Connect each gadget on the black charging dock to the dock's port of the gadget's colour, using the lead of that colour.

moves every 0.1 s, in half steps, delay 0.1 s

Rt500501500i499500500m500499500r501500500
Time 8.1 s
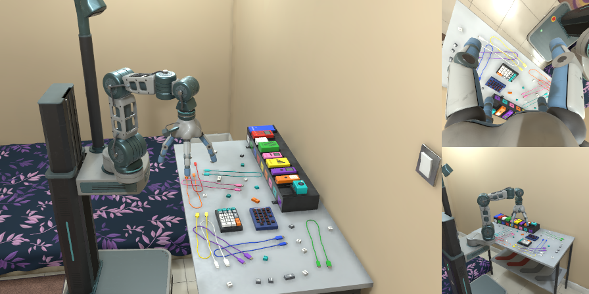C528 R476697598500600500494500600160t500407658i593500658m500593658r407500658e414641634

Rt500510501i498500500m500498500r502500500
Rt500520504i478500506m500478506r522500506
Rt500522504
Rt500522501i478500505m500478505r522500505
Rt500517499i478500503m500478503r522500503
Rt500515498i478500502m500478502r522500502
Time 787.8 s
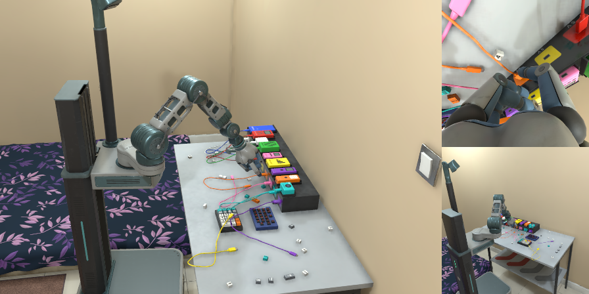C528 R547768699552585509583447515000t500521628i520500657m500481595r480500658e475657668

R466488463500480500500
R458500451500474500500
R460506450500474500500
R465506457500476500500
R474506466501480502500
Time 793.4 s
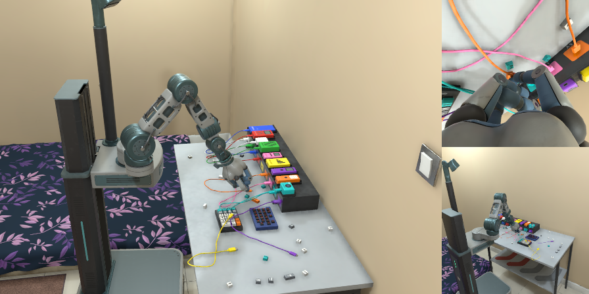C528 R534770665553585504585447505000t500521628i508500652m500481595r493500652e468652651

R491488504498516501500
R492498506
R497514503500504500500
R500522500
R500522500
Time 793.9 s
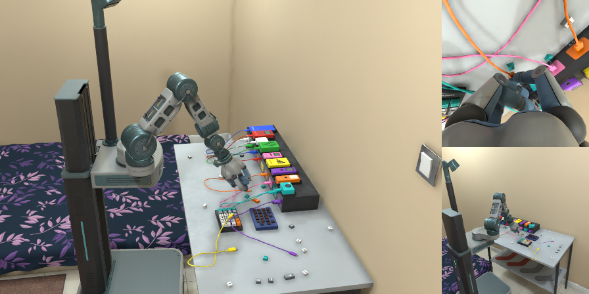C528 R533772665553585499585447499000t500521628i508500652m500481595r493500652e468652655

R500520500
R500518500
R500512500
hold
hold
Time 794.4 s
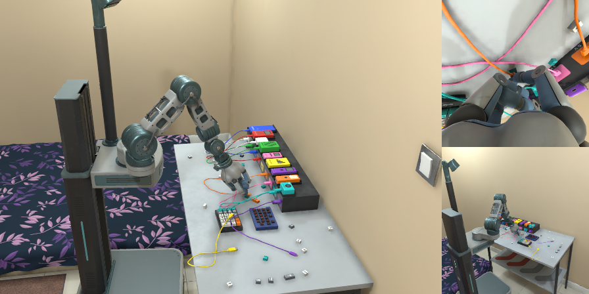C528 R533776665553585499585447499000t500521628i508500652m500481595r493500652e470655656

hold
Ri507500504r493500504
Ri512500505r487500505
hold
hold
hold
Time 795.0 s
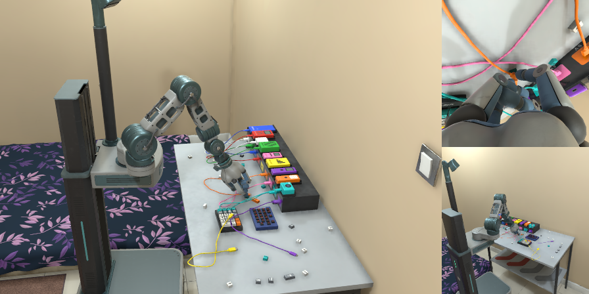C528 R533776665553585499585447499000t500521628i517500656m500481595r482500657e470655656

Ri502500501
hold
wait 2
R497504499
R496506500500498500500
R493508499
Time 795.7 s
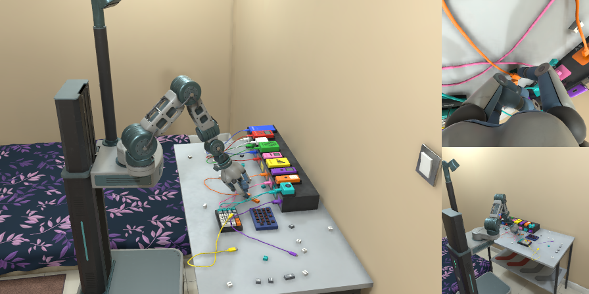C528 R532776665553585500585447500000t500521628i520500657m500481595r480500657e471655656

R493508499500498500500
hold
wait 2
Ri492500500r508500500
hold
Ri491500500r508500500
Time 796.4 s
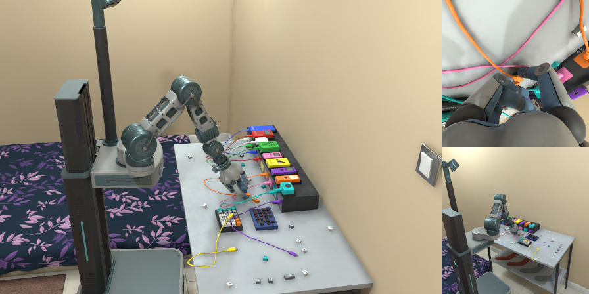C528 R531777665553585500585447501000t500521628i517500658m500481595r483500657e471656656

Ri494500500r506500500
Ri490500499r509500500
Ri490500498
Ri487500496r510500498
Ri483500492r515500494
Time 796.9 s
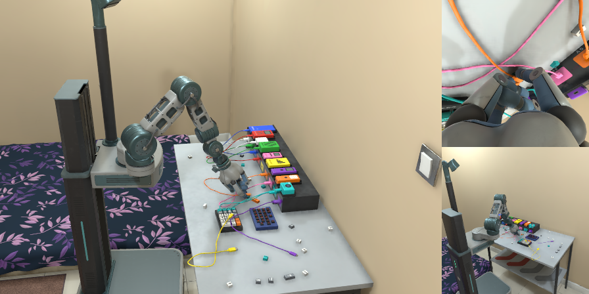C528 R531777665553585500585447501000t500521628i513500661m500481595r486500661e471655656

Ri485500492r515500492
Ri488500493r513500493
R500504500
hold
R500500500
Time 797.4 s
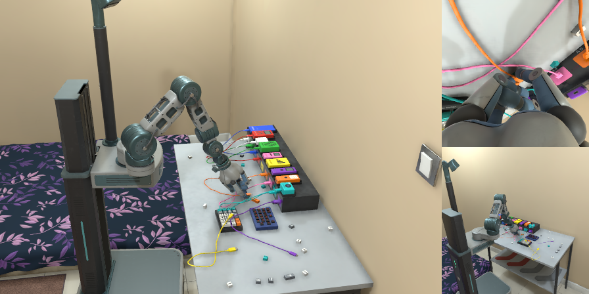C528 R531777665553585500585447501000t500521628i513500660m500481595r487500660e471655656

R500486500
R504470498500498500500
R517458494500492500500
R528454489500486500500
R536452488500482500500
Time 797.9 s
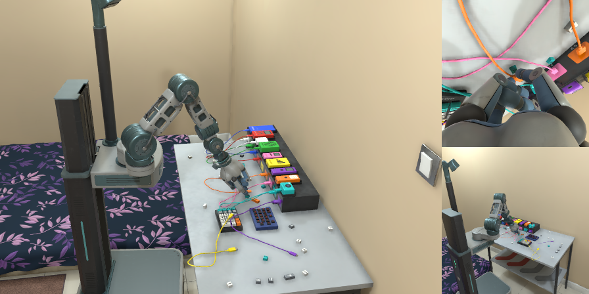C528 R534770664553585502585447504000t500521628i513500660m500481595r487500660e468651651

R540450486500482500500
R541456488500482500500
R540462491500484500500
R533472496500490500500
R529482500
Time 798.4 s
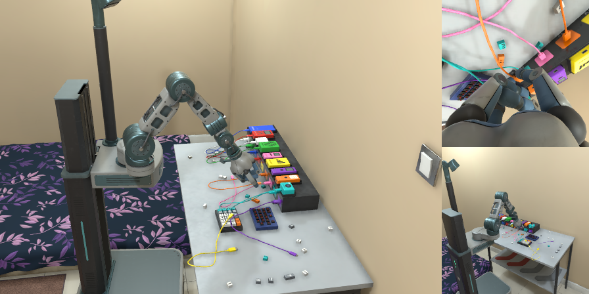C528 R544759662552585510583447517000t500521628i513500660m500481595r487500660e467647644

R525490502
R521494504
R512496503
hold
hold
